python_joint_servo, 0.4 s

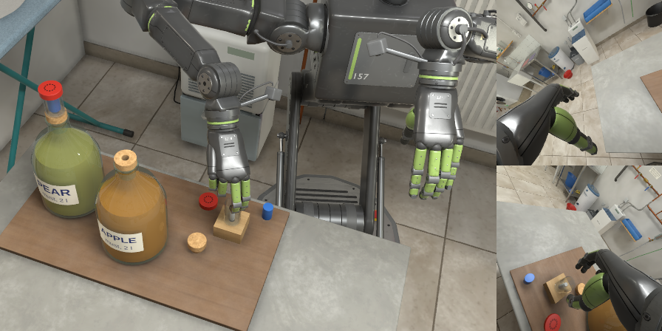R joints -6 104 11 126 -94 53 -150, 409 -326 139, 0 -1 -100, 97 25 -1, 55, tips 15 12 124, 24 82 126, 6 82 125, -10 40 66, -21 39 59. L joints 119 9 -81 83 82 -97 73, 484 -38 326, 0 0 -100, -100 0 0, 96, tips 15 12 123, 21 -106 124, 4 -106 125, -13 -107 122, -28 -104 102. Torso joints 317. Camera 1135 -353 1033, -66 5 -75, -1 100 7
right.servo_j([-0.101, 1.824, 0.189, 2.203, -1.633, 0.920, -2.621])
right.gripper.move(0.055)
right.move_thumb(0.015, 0.012, 0.124)
right.move_index(0.024, 0.082, 0.126)
right.move_middle(0.006, 0.082, 0.125)
right.move_ring(-0.010, 0.040, 0.066)
right.move_little(-0.021, 0.039, 0.059)
left.servo_j([2.084, 0.163, -1.408, 1.451, 1.423, -1.695, 1.270])
left.gripper.move(0.096)
left.move_thumb(0.015, 0.012, 0.123)
left.move_index(0.021, -0.106, 0.124)
left.move_middle(0.004, -0.106, 0.125)
left.move_ring(-0.013, -0.107, 0.122)
left.move_little(-0.028, -0.104, 0.102)
torso.move(0.317)

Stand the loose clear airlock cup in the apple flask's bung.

right.servo_j([-0.147, 1.819, 0.181, 2.211, -1.685, 0.876, -2.591])
right.move_index(0.024, 0.083, 0.126)
left.servo_j([2.083, 0.162, -1.408, 1.450, 1.423, -1.695, 1.269])
